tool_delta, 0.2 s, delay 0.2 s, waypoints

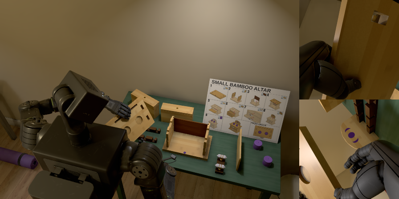R -101 1180 883, -52 -75 40, -35 62 70, 36, tips 13 15 104, 18 64 106, 3 64 106, -11 64 102, -23 65 91. L -174 1052 942, 70 71 -3, -49 52 70, 9, tips 15 -28 104, 16 -51 105, 3 -48 105, -11 -45 102, -23 -48 92. Base. Camera 1342, -4 70 71, 100 6 0

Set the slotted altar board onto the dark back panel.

R494514511515513507499t500500500l500500500 L500499500500500500491t500463478i500521490m501514492r501506497l500500500 B500501500
